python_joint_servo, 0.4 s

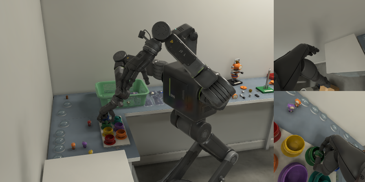R joints 96 76 -122 137 -151 75 -77, 361 -324 39, 0 0 -100, 90 -44 0, 12, tips 18 28 106, 18 65 108, 7 45 65, -10 41 58, -22 41 53. L joints 128 37 -73 81 86 -105 44, 483 198 517, 0 0 -100, -100 0 0, 96, tips 15 12 123, 21 -106 124, 4 -106 125, -13 -107 122, -28 -104 102. Torso joints 273. Base. Camera 1013 1034 952, -49 -76 -42, -84 54 0
right.servo_j([1.671, 1.330, -2.125, 2.390, -2.631, 1.302, -1.353])
right.gripper.move(0.012)
right.move_thumb(0.018, 0.028, 0.106)
right.move_index(0.018, 0.065, 0.108)
right.move_middle(0.007, 0.045, 0.065)
right.move_ring(-0.010, 0.041, 0.058)
right.move_little(-0.022, 0.041, 0.053)
left.servo_j([2.242, 0.638, -1.277, 1.420, 1.504, -1.839, 0.772])
left.gripper.move(0.096)
left.move_thumb(0.015, 0.012, 0.123)
left.move_index(0.021, -0.106, 0.124)
left.move_middle(0.004, -0.106, 0.125)
left.move_ring(-0.013, -0.107, 0.122)
left.move_little(-0.028, -0.104, 0.102)
torso.move(0.273)
base.move(0.000, 0.000, 0.000)

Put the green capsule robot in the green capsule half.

right.servo_j([1.695, 1.348, -2.108, 2.403, -2.596, 1.312, -1.384])
right.gripper.move(0.014)
right.move_thumb(0.017, 0.027, 0.107)
right.move_index(0.018, 0.066, 0.108)
right.move_ring(-0.010, 0.042, 0.058)
right.move_little(-0.021, 0.040, 0.053)
